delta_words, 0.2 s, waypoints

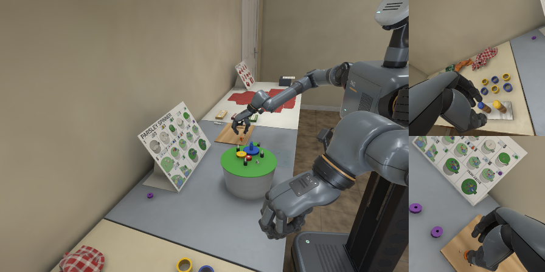R 168 592 1136, 0 100 0, -99 0 14, 25, tips 17 26 123, 25 68 124, 6 68 124, -13 40 67. L 131 373 301, 1 100 1, 99 -1 12, 23, tips 16 -27 124, 25 -67 125, 6 -67 125, -13 -40 66. Base. Camera 662, -4 47 88, 100 7 0

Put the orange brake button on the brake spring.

R right 3 down 6 away 14 cw 2 open 1t500499500i500501500m500500500r500500500 L right 0t500500500i500500500m500500500r500500499 B500500500
